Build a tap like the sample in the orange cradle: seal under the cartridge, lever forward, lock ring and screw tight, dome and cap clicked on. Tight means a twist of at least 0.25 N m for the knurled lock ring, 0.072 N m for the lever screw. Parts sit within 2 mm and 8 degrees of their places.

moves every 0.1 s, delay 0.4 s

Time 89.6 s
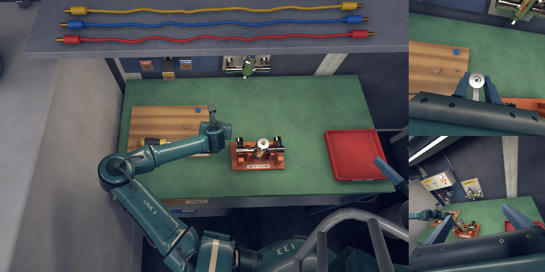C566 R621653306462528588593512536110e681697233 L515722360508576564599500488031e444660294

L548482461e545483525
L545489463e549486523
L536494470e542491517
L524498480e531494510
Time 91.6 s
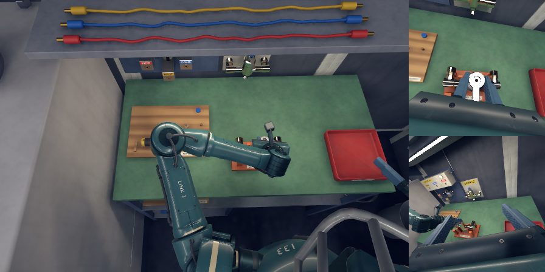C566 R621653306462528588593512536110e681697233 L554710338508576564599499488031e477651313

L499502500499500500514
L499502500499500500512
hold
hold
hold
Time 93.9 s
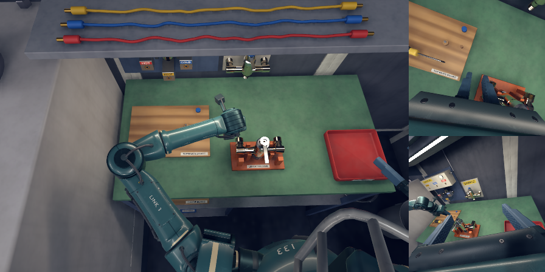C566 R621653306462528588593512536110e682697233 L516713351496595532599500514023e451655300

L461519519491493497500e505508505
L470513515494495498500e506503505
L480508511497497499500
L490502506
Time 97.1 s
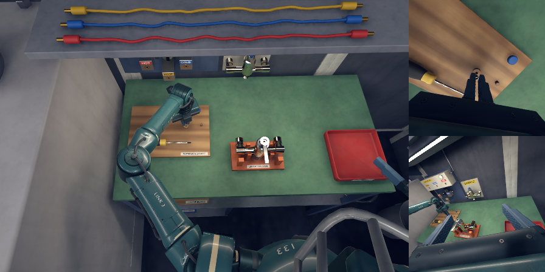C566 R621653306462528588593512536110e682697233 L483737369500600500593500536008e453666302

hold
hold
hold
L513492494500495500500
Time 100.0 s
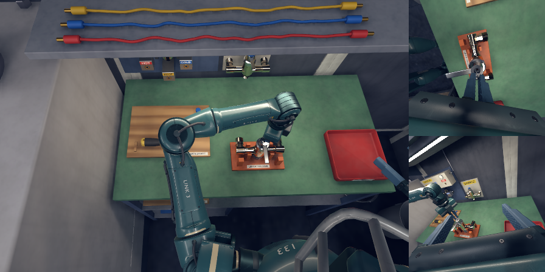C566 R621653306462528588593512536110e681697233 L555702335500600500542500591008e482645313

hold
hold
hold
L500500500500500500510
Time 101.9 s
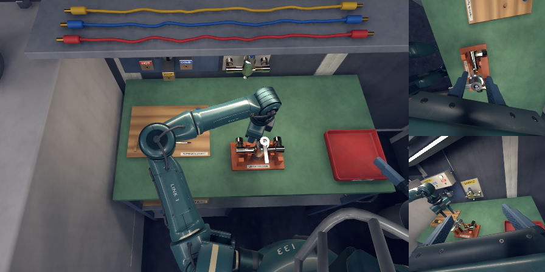C566 R621653306462528588593512536110e681697233 L539701338500600500536499593040e469646309

L441527508500491500500e472513475
L441526508501491500500e475513475
L440527507500491501500e479513477
L440526507500492501500e483511479
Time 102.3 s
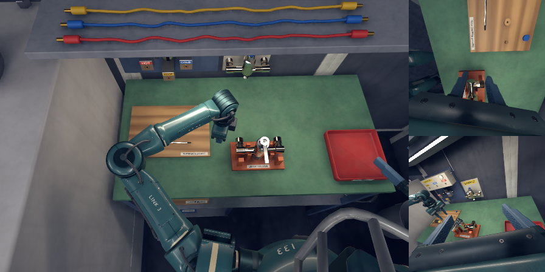C566 R621653306462528588593512536110e681697233 L512710342500600500524500597040e450653299

L442524507500492501500
L446520507500493501500
L457514505500495501500
L471509503501497500500
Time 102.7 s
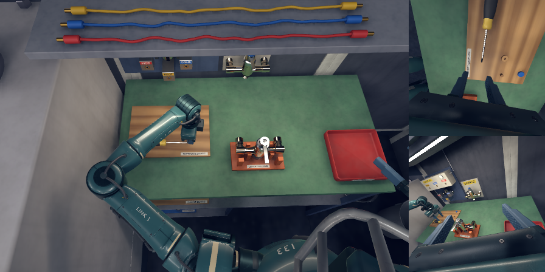C566 R621653306462528588593512536110e681697233 L490720346501600500512500599040e439659288

L486504502
hold
hold
hold
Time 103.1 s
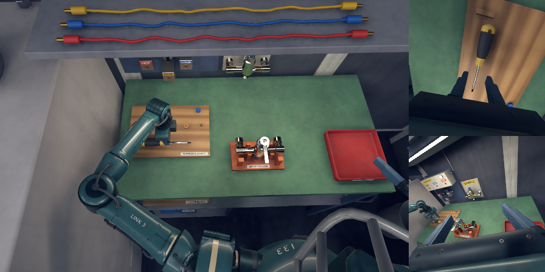C566 R621653306462528588593512536110e682697233 L464731349500600499500501600040e434663282

hold
L500500500
L499506500
L497516500
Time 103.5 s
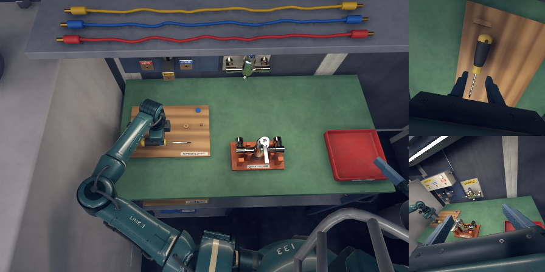C566 R621653306462528588593512536110e682697233 L460732350500600500499500600040e434663281

L496523500
L497525500
L498521500
L499516500
L500511500
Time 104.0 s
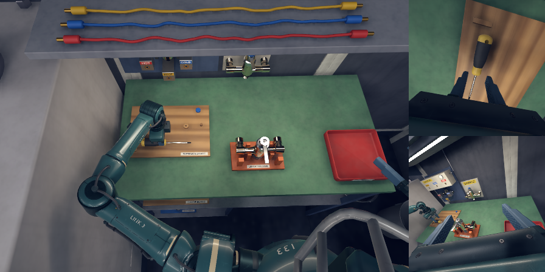C566 R621653306462528588593512536110e682697233 L460735350500600500499500600040e434664281

hold
L500501500
L500500500500501500460
hold
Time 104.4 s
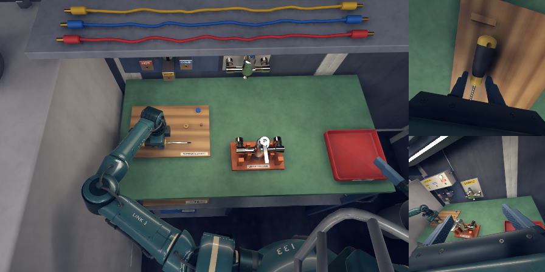C566 R621653306462528588593512536110e682697233 L459744350500600500499500600040e435666282

hold
hold
hold
hold
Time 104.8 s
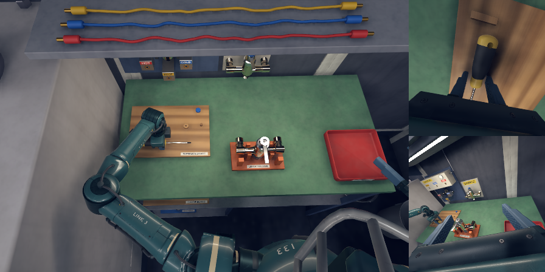C566 R621653306462528588593512536110e682697233 L459745350500600500499500600040e435667283

L500497500
L500483500
L501469500
L506466499
L512471499e500490499
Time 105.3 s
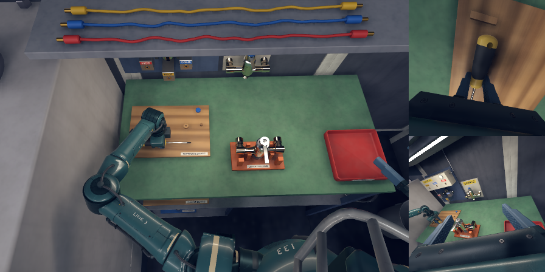C566 R621653306462528588593512536110e682697233 L459746350500600500500500600027e435667283

L514482499
L514492498
L508498499
L503499500
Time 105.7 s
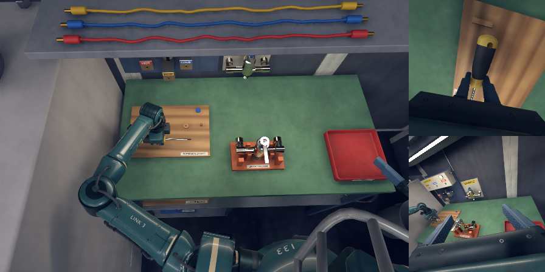C566 R621653306462528588593512536110e682697233 L460735350500600500500500600027e434664281

hold
hold
L506495498500509503500
L512489496500520505500
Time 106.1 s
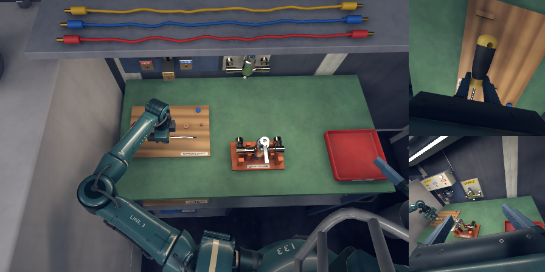C566 R621653306462528588593512536110e681697233 L465730349500600500500500600027e434662282

L516484494501528507500
L518482493502532508500
L519481494503534508500
R498500500501499499460 L520482495504534508500
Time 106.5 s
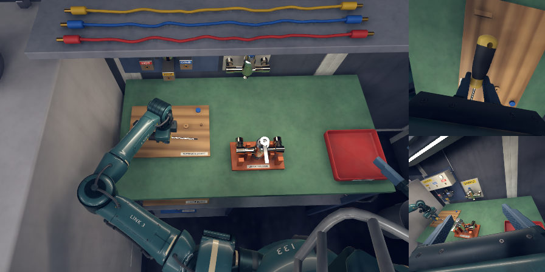C566 R621653306462528588593512536110e681697233 L467728349497600500510500600027e434662282

R490501502505492495460 L521482495505534507500e498493496
R479502504509485489460 L521482494506534506500e498492495
R471503506513479485461 L521481495507534505500e496497493
R467503507515475483500 L522481496507534504500e495499492
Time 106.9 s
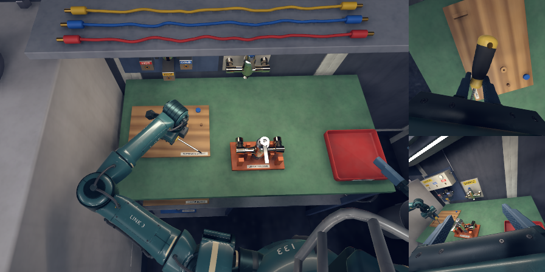C566 R621653306462528588593512536110e681697233 L474721346487599508555500583027e435660282

R465504506516473482500 L523481495508534503500
R465504506517473481500 L523481495509534502500
R466504505517474482500 L524481495509533501500
R466506505516474482500 L525481494508534500500
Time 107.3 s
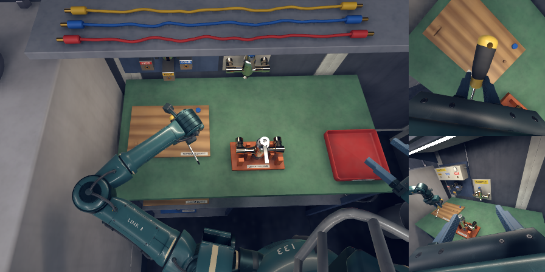C566 R611654308446524581581489557078e679700236 L483713343487596525589500545027e434658280

R467507505516474481500 L527482493508534498500
R468506505517473481500 L529482493509534497500
R468506505517473481500e476491538 L530483491509534496500
R469507505516474482500e474488538 L532484489508534496500
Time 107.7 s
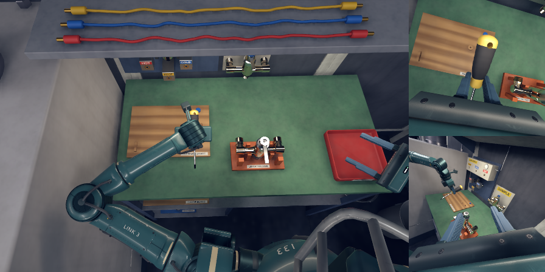C566 R598656311427525563551458575061e675701247 L492705341499592540600500501027e431658276

R470508505516474481500e474484536 L534484488507534495500
R471507506516474481500 L536486487506534493500
R471507507516474482500 L540487485506534492500
R472508507517474482500 L543489482505534492500e507492513
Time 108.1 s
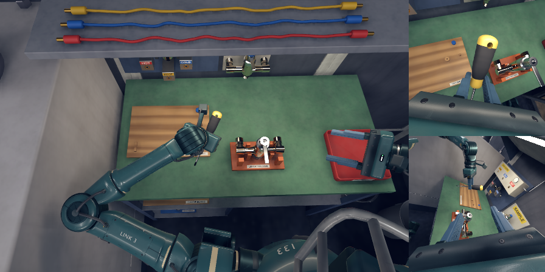C566 R582659314414538535497429571061e666698263 L507697336529585544584500446027e429660271

R473508507517475482500 L544491480503533492500
R474507507516476482500 L544492481503531492500
R478506506513479485500 L536494484502525493500
R484505505510484489500 L525496488501519495500
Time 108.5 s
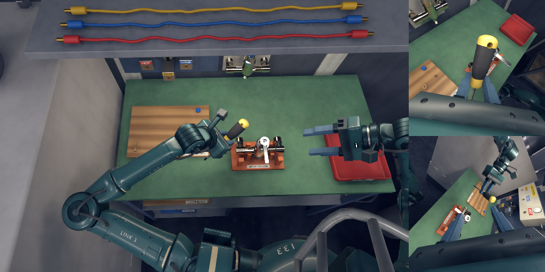C566 R569663317419557512452423542061e654690279 L523691330556577529546500411027e429660272

R492502503506492494500 L513498493500510497500
R497500501502498498500
hold
hold
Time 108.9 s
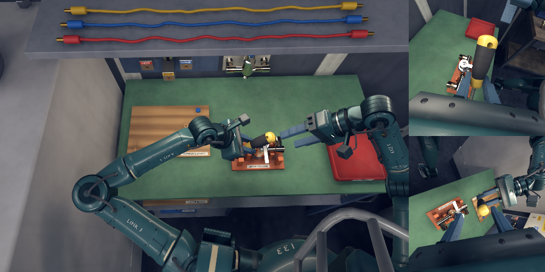C566 R558666320433574500426433505061e641678289 L540688322572570504506500400027e434657281

R493508500500500500484
R486517501
R479524503
R476527504
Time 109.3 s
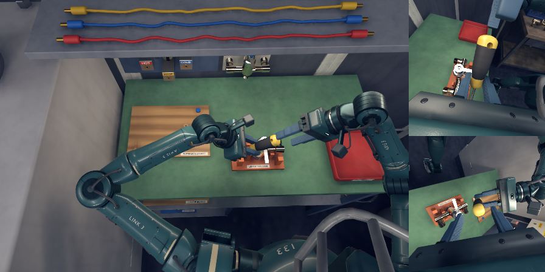C566 R557666320436577500423436500061e638675290 L542688320573568500500500400027e436657284

R478524503
R483519501
R487515500
R490512500
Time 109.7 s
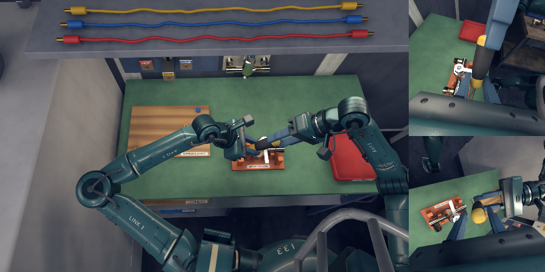C566 R550674322436577500423436500045e635679291 L542688320573568500500500400027e436657284

R494507500
hold
hold
R500500499500500500460
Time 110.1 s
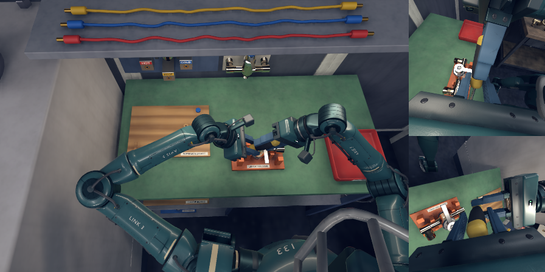C566 R543682322436577500423436500045e631683291 L542688320573568500500500400027e436657284

R500500500500500500460
R500500500500500500460
R500500500500500500463
hold
L500499500
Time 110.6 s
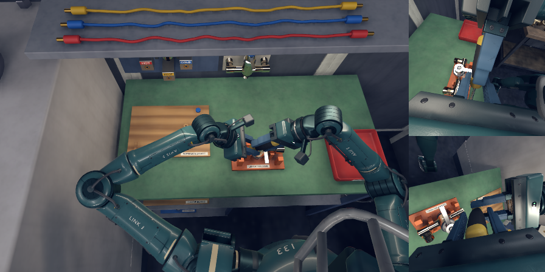C566 R541683322436577500423436500041e630684291 L542688320573568500500500400027e436657284

hold
hold
L500500500500500500519
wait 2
L500500500
